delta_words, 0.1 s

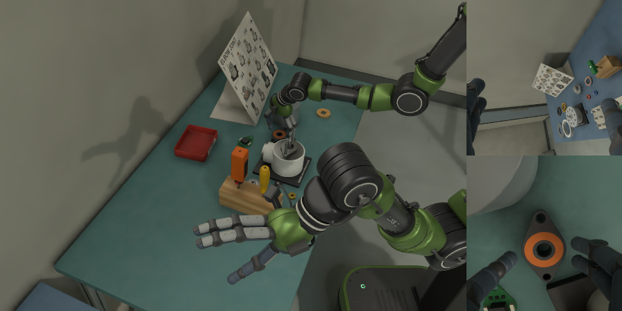R 176 1031 1191, 3 100 -2, 77 -4 -64, 61, tips 0 -39 145, 12 38 146, -12 38 147. L -18 575 359, -92 32 -24, 31 95 8, 126, tips 0 75 145, 12 -74 147, -12 -74 147. Base. Camera 1888, 0 70 72, 100 0 0

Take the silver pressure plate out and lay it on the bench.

R up 42 near 2 ccw 1 open 1t500500500i500500500m500500500 L right 0 B500500500
